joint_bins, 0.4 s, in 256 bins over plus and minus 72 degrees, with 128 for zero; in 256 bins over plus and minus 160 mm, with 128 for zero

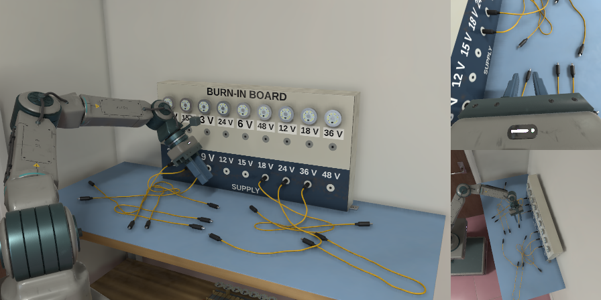R joints -67 66 -73 82 26 62 72, 633 161 90, 23 -58 -78, -93 -38 0, 29. Torso joints 429. Base. Camera -253 -696 545, 72 63 -29, 66 -75 -2

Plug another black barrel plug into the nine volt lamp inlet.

135 136 127 118 129 141 144 67 128 128 128 128
